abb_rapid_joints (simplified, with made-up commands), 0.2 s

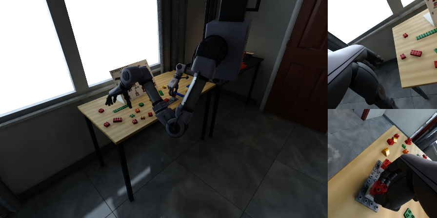R joints 0 20 102 55 -86 -67, 404 -278 54, 0 0 -100, 29 96 0, 25, tips 14 27 124, 22 67 125, 5 67 125, -12 43 55, -28 41 51. L joints 8 26 131 23 -99 17, 460 340 288, 0 0 -100, -100 0 0, 96, tips 15 12 123, 26 -105 124, 5 -106 125, -16 -106 122, -40 -102 103. Torso joints 533. Base. Camera -110 968 789, 37 -75 -55, -90 -43 -1
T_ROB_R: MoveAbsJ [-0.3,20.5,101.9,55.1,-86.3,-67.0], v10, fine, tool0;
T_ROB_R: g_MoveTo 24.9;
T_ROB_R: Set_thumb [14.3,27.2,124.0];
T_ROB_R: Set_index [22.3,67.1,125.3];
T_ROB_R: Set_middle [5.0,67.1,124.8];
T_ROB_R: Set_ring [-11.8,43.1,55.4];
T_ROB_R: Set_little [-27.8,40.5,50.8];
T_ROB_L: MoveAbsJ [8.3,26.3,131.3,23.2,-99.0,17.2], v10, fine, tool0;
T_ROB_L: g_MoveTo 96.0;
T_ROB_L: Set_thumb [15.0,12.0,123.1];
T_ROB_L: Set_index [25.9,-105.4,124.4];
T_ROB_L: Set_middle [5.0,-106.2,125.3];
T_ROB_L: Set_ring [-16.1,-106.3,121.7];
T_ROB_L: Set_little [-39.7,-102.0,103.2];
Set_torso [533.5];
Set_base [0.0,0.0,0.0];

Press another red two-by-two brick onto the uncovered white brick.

T_ROB_R: MoveAbsJ [-0.3,20.3,101.9,54.9,-86.3,-67.0], v10, fine, tool0;
T_ROB_R: g_MoveTo 10.2;
T_ROB_R: Set_thumb [21.3,70.3,102.9];
T_ROB_R: Set_index [20.3,42.9,116.5];
T_ROB_R: Set_middle [5.0,44.7,114.3];
T_ROB_R: Set_ring [-11.7,43.2,55.3];
T_ROB_R: Set_little [-27.6,40.6,50.8];
T_ROB_L: MoveAbsJ [8.3,26.3,131.2,23.2,-99.0,17.2], v10, fine, tool0;
Set_base [0.0,0.1,0.0];
